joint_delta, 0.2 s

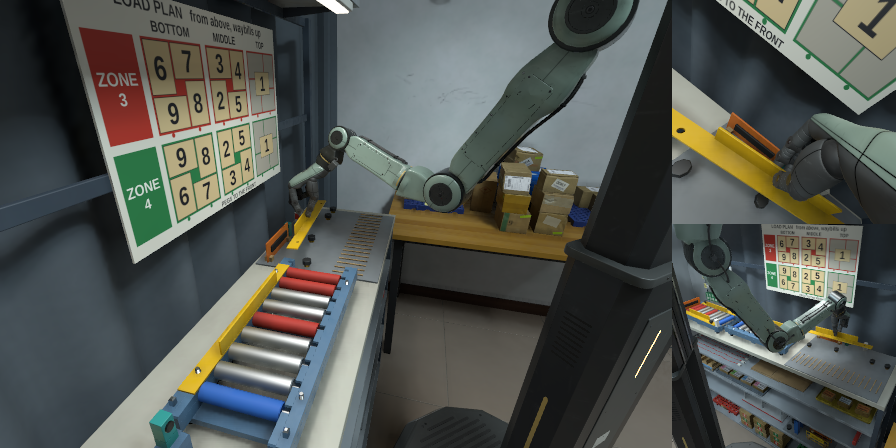R joints -28 23 87 17 -80 -25, 593 357 979, -4 -1 -100, 57 82 -3, 0, tips 20 46 148, 30 63 150, 8 63 149, -14 52 68. Torso joints 770. Base. Camera -343 676 1385, 83 -38 -41, -41 -91 2

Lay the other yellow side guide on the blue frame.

R457455586479465549500t503524490i497488495m499490495r500501500 B500500500
